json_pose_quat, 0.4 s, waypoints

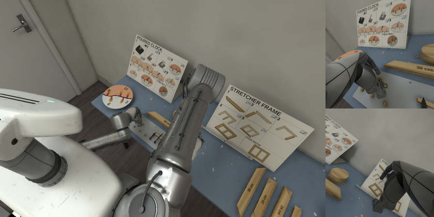R 457 -231 192, 52 -9 -85, 84 -11 53, 41, tips 12 11 130, 16 90 132, 6 47 80, -11 44 72. L 509 116 48, 19 -27 -94, -85 -53 -2, 12, tips 16 -31 122, 18 -71 124, 7 -47 80, -11 -43 71. Base. Camera 65 -276 1004, 50 27 -82, 47 -88 -1
{"right": {"position": [0.457, -0.231, 0.192], "rotation": [0.212, 0.726, 0.631, 0.173], "gripper": 0.041, "thumb": [0.012, 0.011, 0.130], "index": [0.016, 0.090, 0.132], "middle": [0.006, 0.047, 0.080], "ring": [-0.011, 0.044, 0.072]}, "left": {"position": [0.509, 0.116, 0.048], "rotation": [0.075, 0.862, -0.477, 0.152], "gripper": 0.012, "thumb": [0.016, -0.031, 0.122], "index": [0.018, -0.071, 0.124], "middle": [0.007, -0.047, 0.080], "ring": [-0.011, -0.043, 0.071]}, "base": [0.000, 0.000, 0.000]}

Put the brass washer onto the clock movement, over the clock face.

{"right": {"rotation": [0.212, 0.726, 0.631, 0.172], "index": [0.017, 0.090, 0.131]}, "left": {"position": [0.510, 0.125, 0.044], "rotation": [0.113, 0.716, -0.678, 0.127], "gripper": 0.013, "thumb": [0.017, -0.031, 0.122], "index": [0.018, -0.071, 0.123], "middle": [0.006, -0.047, 0.080]}}
